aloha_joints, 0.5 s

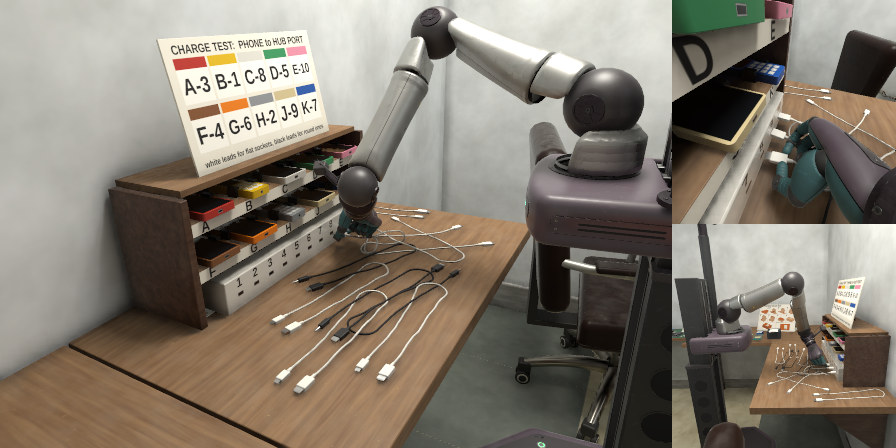R joints 22 70 44 104 72 -80 15, 550 -42 24, 49 -9 -87, -18 -98 0, 4, tips 18 33 107, 18 59 109, 7 45 63, -10 43 56, -22 42 51. Torso joints 743. Base. Camera 111 922 479, 40 -84 -37, -91 -41 -5
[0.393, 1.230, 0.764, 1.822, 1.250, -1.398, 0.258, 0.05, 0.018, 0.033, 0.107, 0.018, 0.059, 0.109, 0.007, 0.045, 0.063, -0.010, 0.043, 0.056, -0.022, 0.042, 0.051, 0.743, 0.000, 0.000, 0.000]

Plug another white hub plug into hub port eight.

[0.386, 1.238, 0.766, 1.784, 1.271, -1.403, 0.244, 0.00, 0.018, 0.039, 0.104, 0.019, 0.053, 0.105, 0.007, 0.045, 0.063, -0.010, 0.042, 0.056, -0.021, 0.041, 0.052, 0.743, 0.000, 0.000, 0.000]
